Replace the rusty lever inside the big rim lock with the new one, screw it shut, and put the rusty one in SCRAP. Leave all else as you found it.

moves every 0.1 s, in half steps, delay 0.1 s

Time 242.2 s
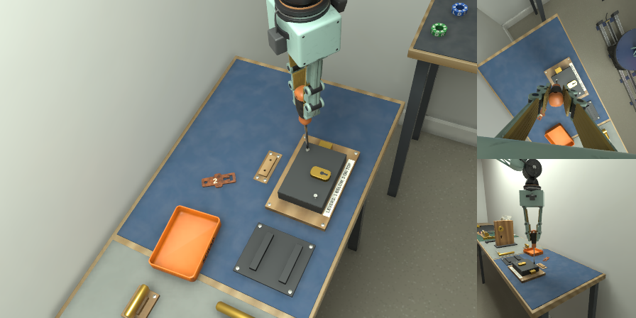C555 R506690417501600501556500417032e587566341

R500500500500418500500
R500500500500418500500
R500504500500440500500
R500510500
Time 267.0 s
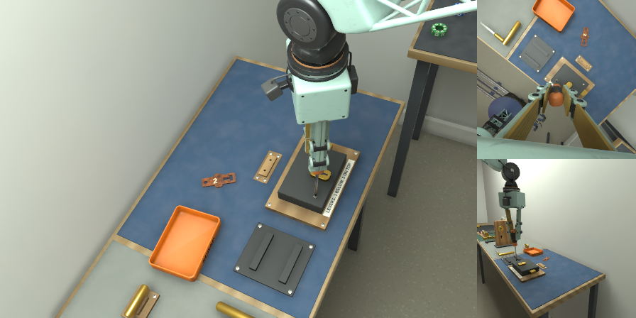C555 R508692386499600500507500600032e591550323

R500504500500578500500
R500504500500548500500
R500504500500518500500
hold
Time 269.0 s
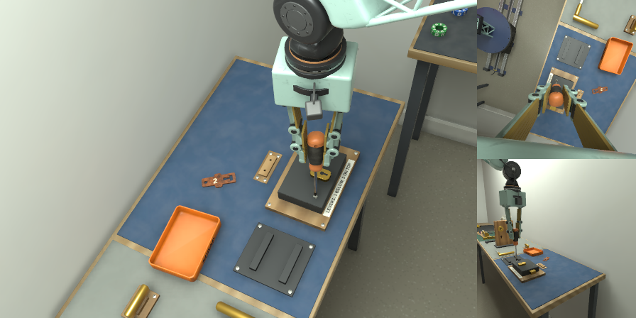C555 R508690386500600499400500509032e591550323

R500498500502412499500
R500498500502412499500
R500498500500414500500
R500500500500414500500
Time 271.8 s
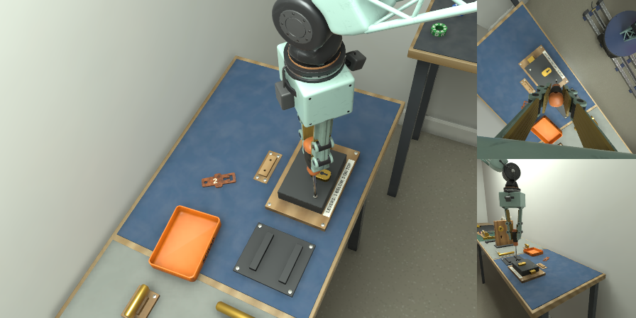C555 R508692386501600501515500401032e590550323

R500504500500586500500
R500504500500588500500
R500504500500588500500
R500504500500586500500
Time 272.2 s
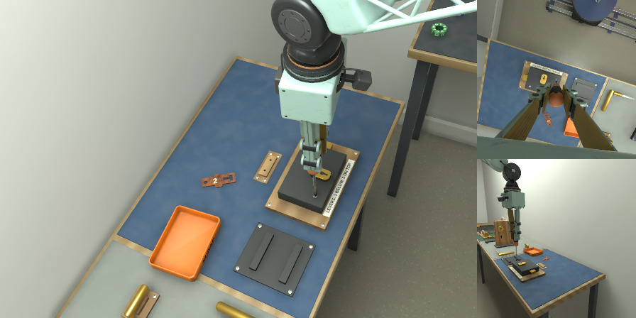C555 R508692386501600500455500411032e590550323

R500504500500586500500
R500504500500586500500
R502504499500588500500
R502504499500586500500
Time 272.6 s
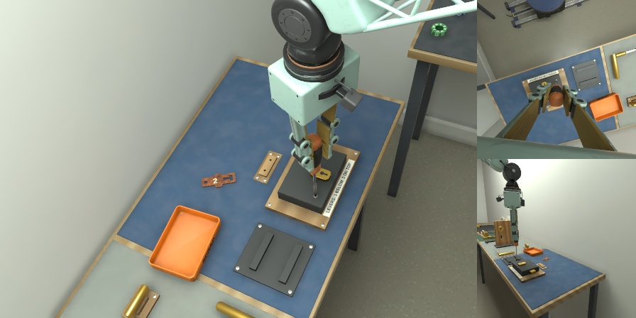C555 R508692385500600500412500452032e590550323

R500504500500586500500
R500504500499586498500
R500504500499586498500
R500504500500588500500
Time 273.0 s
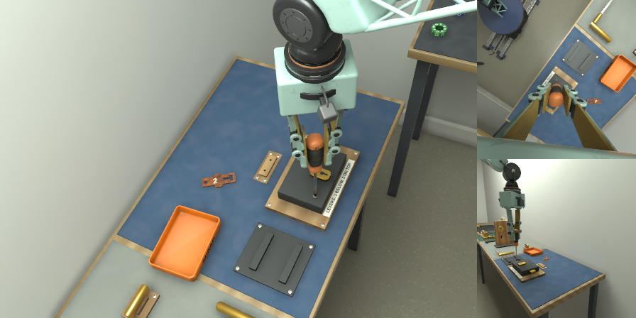C555 R508692386500600500401500511032e590550323

R502504499500588500500
R502504499500586500500
R500504500497586499500
R500504500500586500500
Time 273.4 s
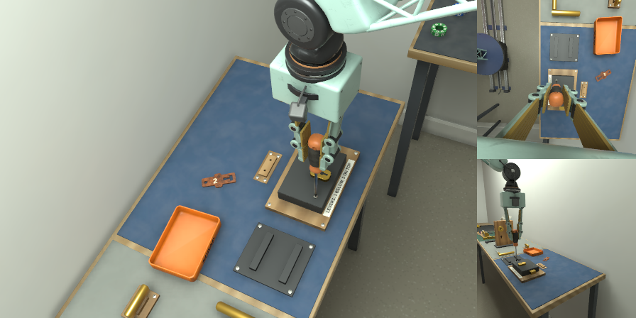C555 R508692386499600500425500567032e590550323

R500504500500588500500
R502504499500588500500
R500504500500586500500
R500504500497586499500
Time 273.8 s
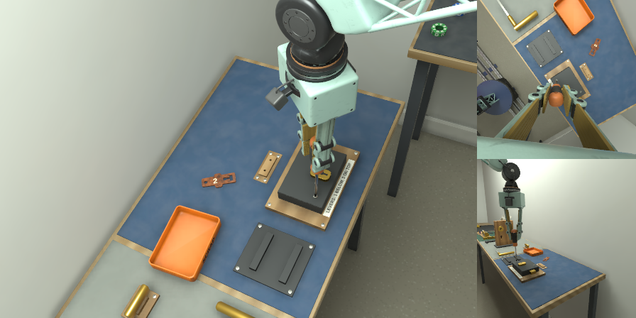C555 R508692386499600500478500597032e591550323

R500504500499586498500
R500504500499586498500
R499504498500576500500
R499504498500546500500
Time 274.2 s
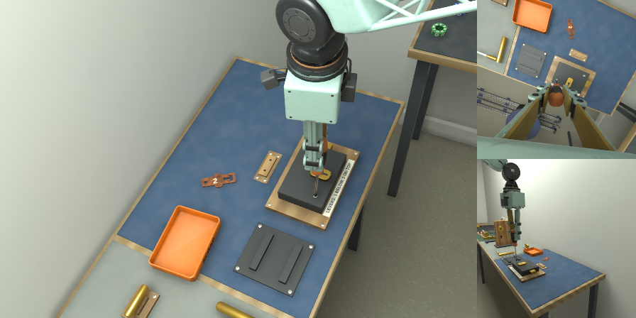C555 R508692386499600500535500594032e591550323

R500504500500518500500
hold
hold
R500496500500484500500
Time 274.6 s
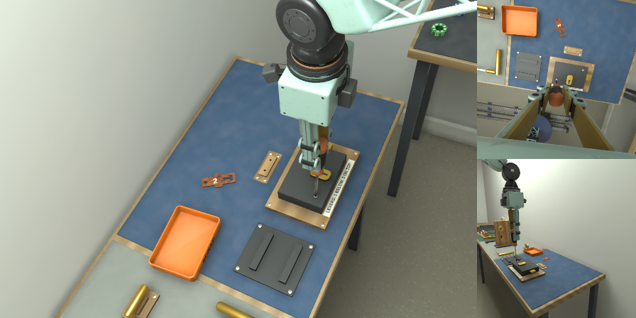C555 R508692386499600500542500591032e591550323

R499488498500466500500
R499488498500444500500
R498494501499428498500
R498500501499418498500
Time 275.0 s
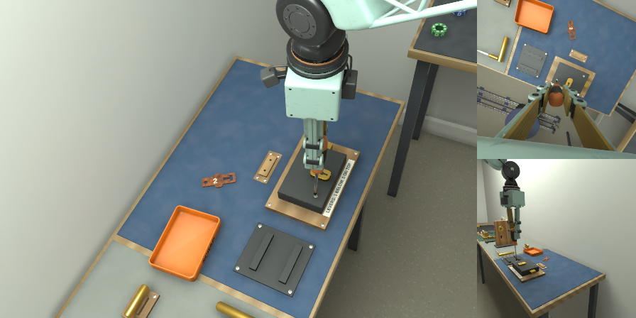C555 R508690385499600500507500600032e591549323

R500500500500418500500
R502498499501418502500
R500498500501418502500
R500500500500416500500
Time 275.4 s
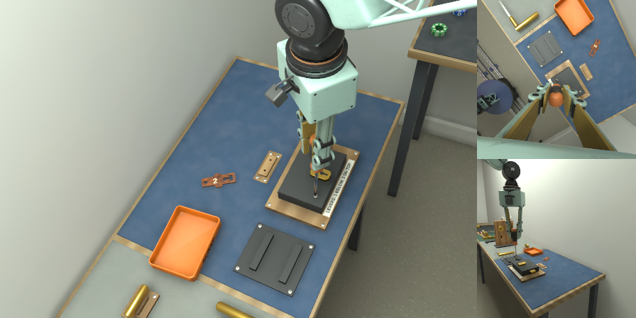C555 R508690386499600500450500586032e591549323

R500502500499416498500
R500500500499414498500
R500500500500412500500
R500500500500412500500
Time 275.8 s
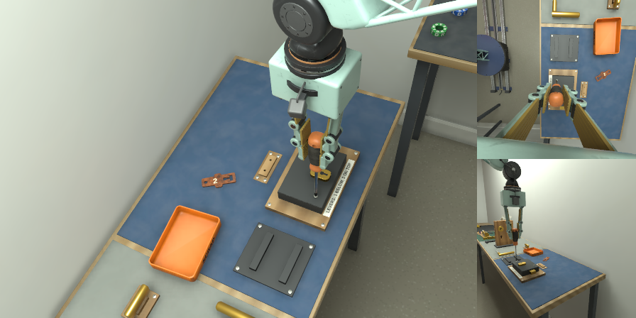C555 R508690385500600499409501541032e591550323

R500500500501414502500
R500498500500414500500
R500498500500414500500
R500500500500414500500
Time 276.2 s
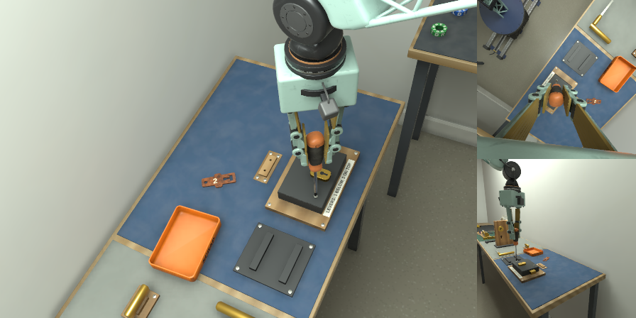C555 R508690385500600499402500479032e591550323

R500500500500414500500
R500498500500414500500
R500500500500412500500
R500500500500412500500
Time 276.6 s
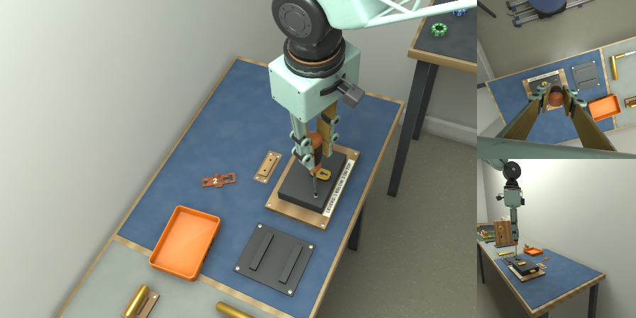C555 R508690385501600499433500426032e590550323

R500500500500414500500
R500500500500414500500
R500500500500414500500
R500500500500412500500
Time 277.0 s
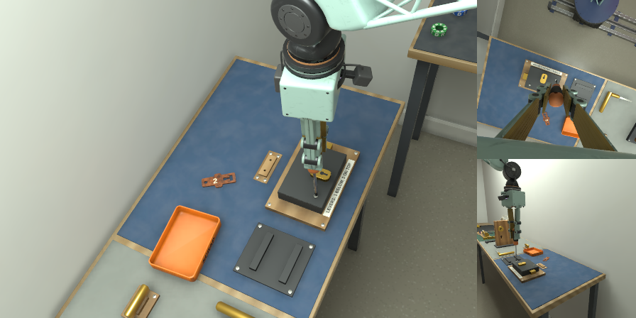C555 R508691385501600500489500401032e590550323

R500498500501412502500
R500500500501414502500
R500500500500414500500
R500500500500414500500
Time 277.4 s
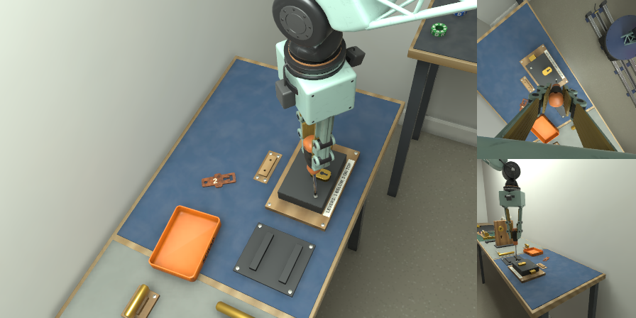C555 R508690385500600500550500413032e591550322

R500500500500412500500
R503498501500414500500
R500500500500416500500
R500506500500440500500
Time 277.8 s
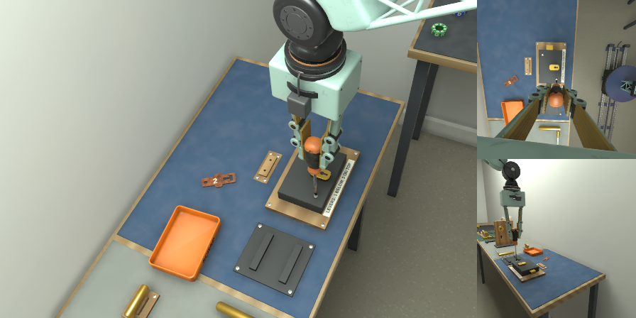C555 R508690386500600500591500458032e591549322

R500512500
R500512500500518500500
R500506500500554500500
R500504500500578500500
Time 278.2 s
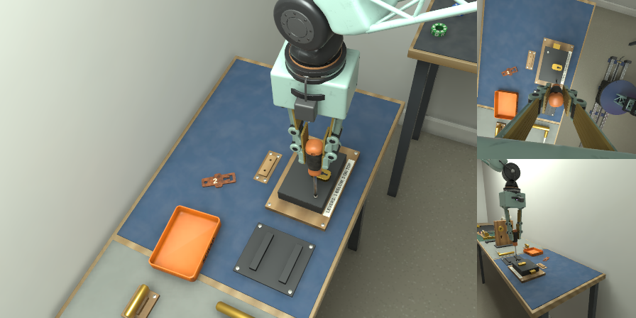C555 R508692386500600501588500453032e590550323

R500504500500586500500
R500504500500586500500
R500504500499586498500
R500504500499586498500
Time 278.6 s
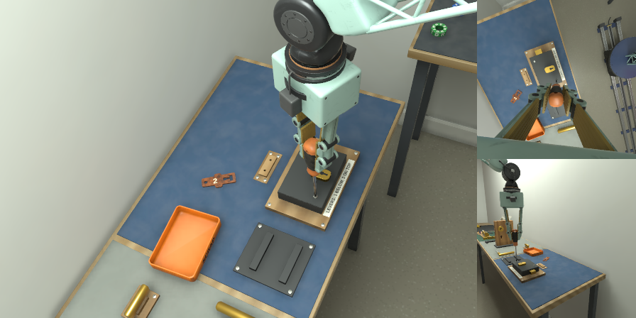C555 R508692386500600501546500411032e590550323

R500504500500586500500
R502504499500586500500
R502504499500586500500
R500504500499586498500
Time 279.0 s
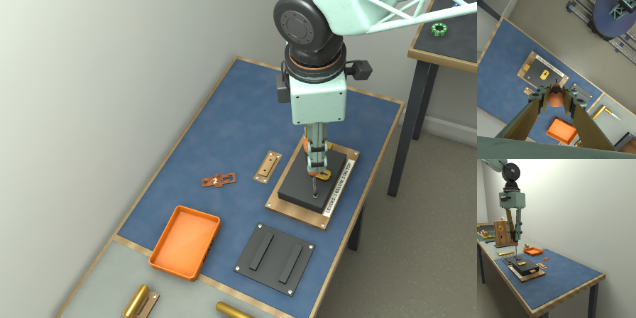C555 R508692386500600501486501401032e590550323

R500504500499586498500
R500504500497586499500
R502504499498586501500
R502504499500586500500
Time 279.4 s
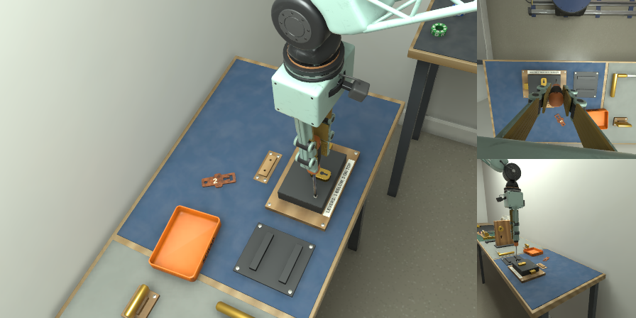C555 R508692386500600500432500427032e590550323

R500504500499586498500
R500504500499586498500
R500504500498588501500
R502504499500588500500
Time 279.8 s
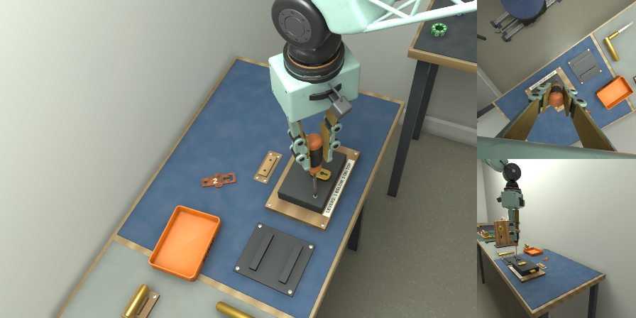C555 R508692386500600500402500480032e590550323

R500504500499586498500
R500504500499584498500
R502504499500586500500
R502504499500586500500
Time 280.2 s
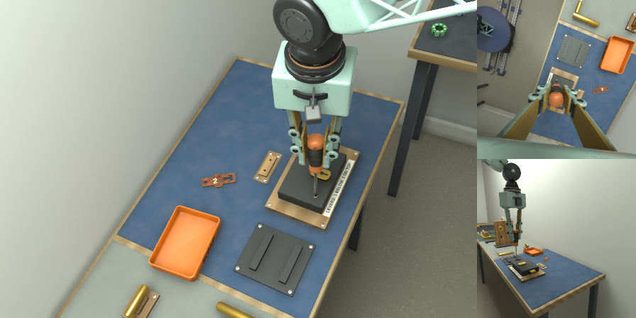C555 R508692386500600500408500540032e590550323

R500504500499586498500
R500504500499586498500
R500504500497586499500
R502504499500586500500
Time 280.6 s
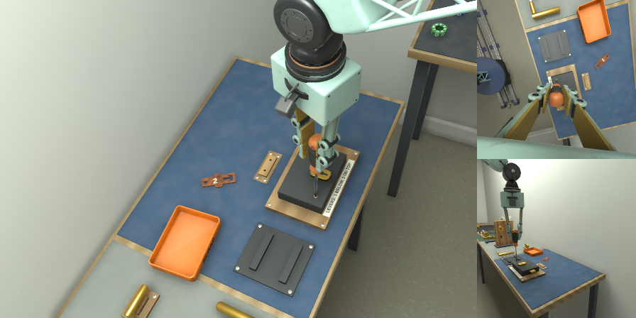C555 R508692386500600500448500585032e590550323

R500504500500586500500
R499504498499586498500
R498504501499586498500
R500504500498586501500
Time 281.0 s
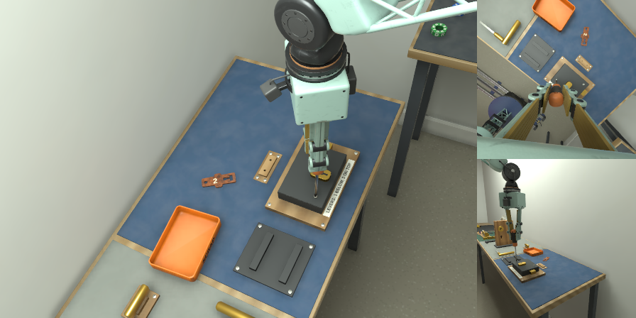C555 R508692386500600500507500600032e590550323

R500504500500578500500
R500504500500548500500
R499504498500518500500
hold
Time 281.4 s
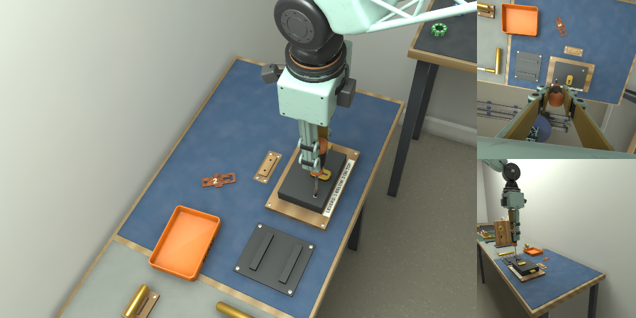C555 R508692386500600500542500591032e590550323

hold
R498496501499484498500
R498488501499466498500
R500488500500444500500
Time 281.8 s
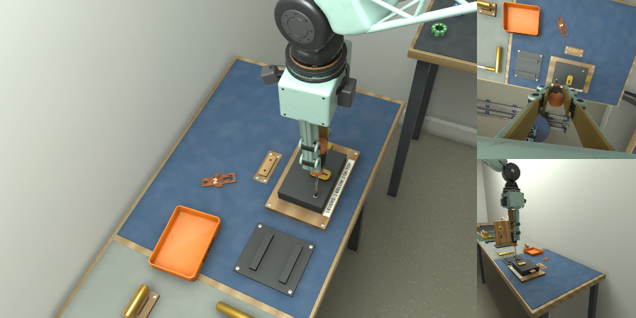C555 R508691386500600500532500595032e590550323

R502494499500428500500
R500500500500420500500
R500500500500418500500
R500498500500416500500
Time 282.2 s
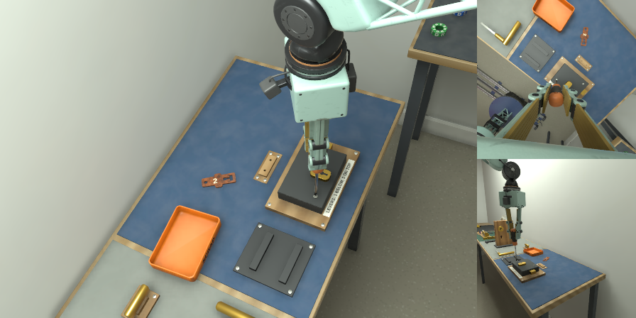C555 R508691385500600500477500597032e591549323

R500498500500414500500
R500500500499414498500
R500500500499414498500
R500500500500414500500
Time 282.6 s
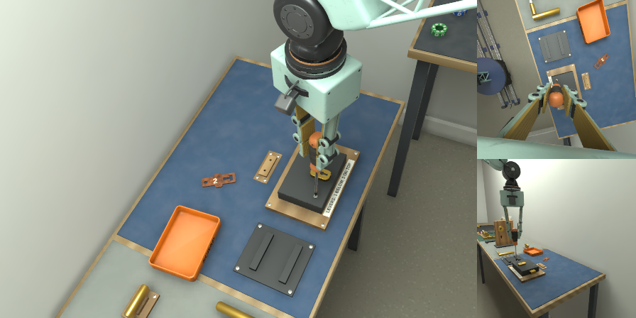C555 R508690385500600500425500566032e591550323

R500500500500412500500
R500500500500412500500
R500500500500414500500
R500500500500414500500
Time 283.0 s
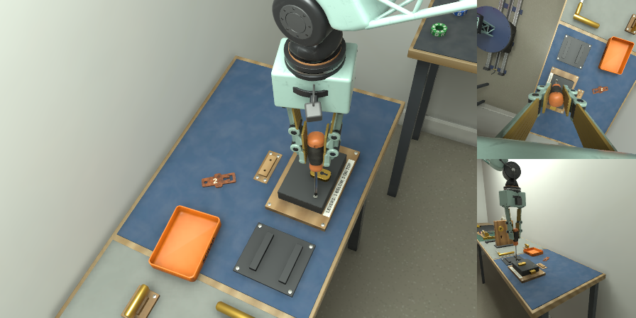C555 R508691385500600500400500509032e590550323

R500498500500414500500
R500500500500412500500
R500500500500412500500
R500500500500414500500
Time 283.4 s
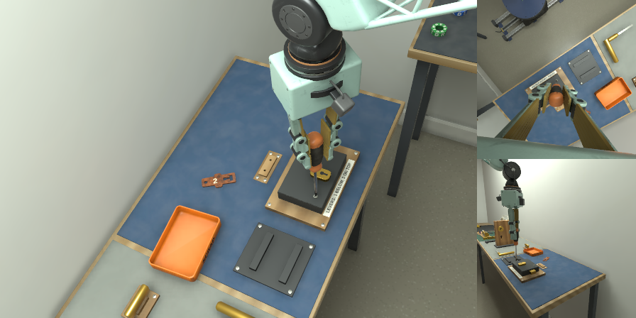C555 R508691385500600500414500449032e590550323

R500500500500414500500
R500500500500414500500
R500500500500412500500
R500500500500414500500
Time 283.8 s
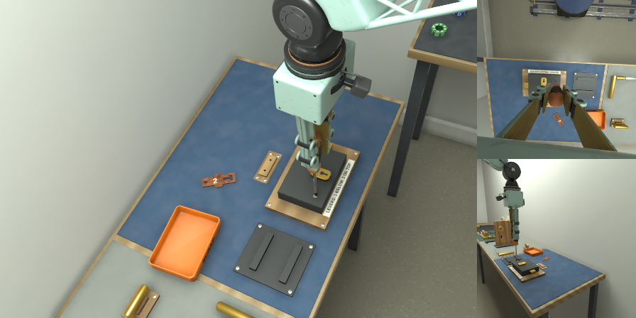C555 R508691385500600500461500408032e590550323

R500498500500414500500
R500498500500414500500
R500500500500412500500
R500500500500414500500
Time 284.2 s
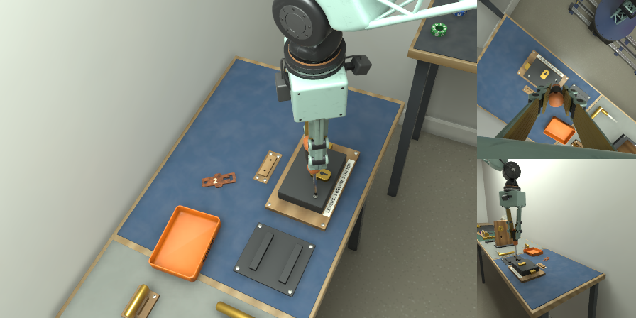C555 R508691385500600500522500402032e590550323

R500500500500414500500
R500500500500412500500
R500500500500412500500
R500500500500414500500
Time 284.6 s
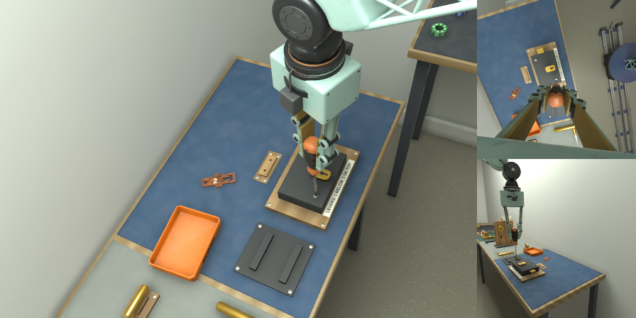C555 R508691385500600500575500434032e590550323

R500500500500416500500
R500506500500442500500
R500512500500480500500
R500512500500526500500
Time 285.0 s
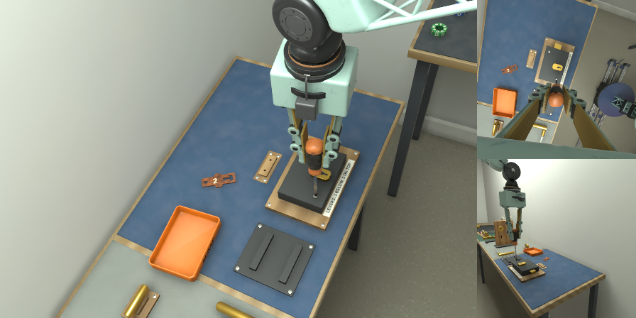C555 R508692386500600500595500469032e590550323

R502504499500562500500
R500504500500582500500
R500504500499586498500
R500504500499586498500
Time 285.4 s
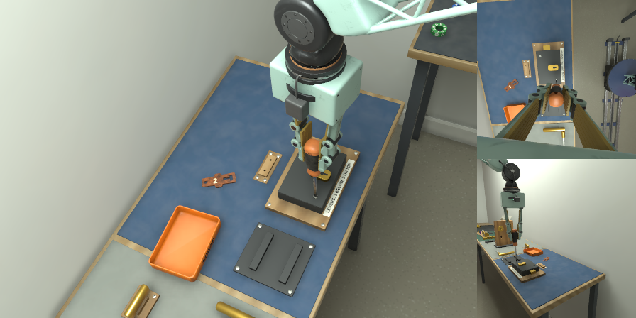C555 R508692386500600501568500427032e590550323

R501504502500586500500
R503504501500586500500
R502504499500586500500
R500504500499588498500
